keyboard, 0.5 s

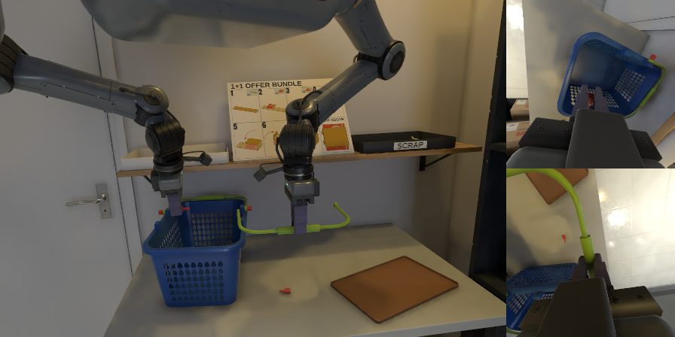R 95 302 664, 0 100 0, 8 0 -100, 16. L -214 268 738, -7 94 34, -18 -34 92, 13. Base. Camera 1372, -1 23 97, 100 5 0

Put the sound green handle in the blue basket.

R> x16 L> x13 B 71 94 -3.5
